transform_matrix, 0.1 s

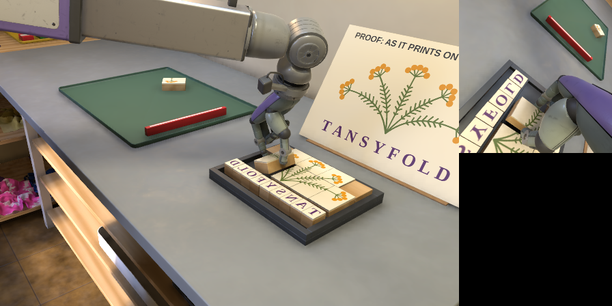R 628 -332 49, 0 -32 -95, 2 95 -32, 16, tips 16 21 122, 15 70 123, 7 33 70, -8 29 64, -17 31 57. Base. Camera 99 -868 443, 55 70 -46, 79 -61 2
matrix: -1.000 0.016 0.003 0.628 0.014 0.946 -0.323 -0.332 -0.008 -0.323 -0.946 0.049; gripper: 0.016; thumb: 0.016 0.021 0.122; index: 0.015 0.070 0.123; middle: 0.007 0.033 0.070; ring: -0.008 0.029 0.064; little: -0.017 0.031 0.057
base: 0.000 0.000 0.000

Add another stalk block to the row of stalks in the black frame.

matrix: -1.000 0.017 0.003 0.628 0.015 0.946 -0.324 -0.333 -0.009 -0.324 -0.946 0.044; gripper: 0.000; thumb: 0.016 0.032 0.119; index: 0.016 0.059 0.121; little: -0.016 0.031 0.057
